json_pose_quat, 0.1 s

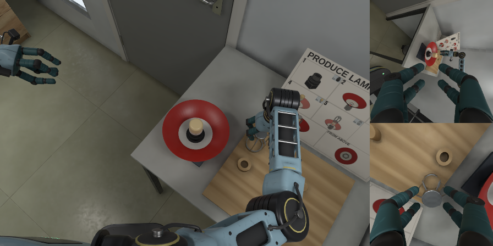R 440 -534 123, -1 0 -100, 10 99 0, 45, tips 19 -31 131, 19 31 131, -19 31 131, -19 -31 131. L 560 79 335, -5 -86 -51, -1 -51 86, 26, tips 18 21 131, 19 -21 131, -19 -21 131, -19 21 131. Base. Camera 113 -276 981, 40 -1 -92, -3 -100 -1
{"right": {"position": [0.440, -0.534, 0.123], "rotation": [0.003, -0.051, -0.999, -0.001], "gripper": 0.045, "thumb": [0.019, -0.031, 0.131], "index": [0.019, 0.031, 0.131], "middle": [-0.019, 0.031, 0.131], "ring": [-0.019, -0.031, 0.131]}, "left": {"position": [0.560, 0.079, 0.335], "rotation": [0.494, 0.869, -0.018, -0.019], "gripper": 0.026, "thumb": [0.018, 0.021, 0.131], "index": [0.019, -0.021, 0.131], "middle": [-0.019, -0.021, 0.131], "ring": [-0.019, 0.021, 0.131]}, "base": [0.000, 0.000, 0.000]}

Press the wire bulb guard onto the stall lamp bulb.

{"right": {"position": [0.440, -0.534, 0.121], "rotation": [0.002, -0.051, -0.999, 0.000], "gripper": 0.046, "index": [0.019, 0.032, 0.131], "middle": [-0.019, 0.032, 0.131]}, "left": {"position": [0.559, 0.079, 0.335], "rotation": [0.495, 0.868, -0.018, -0.019], "gripper": 0.025}}
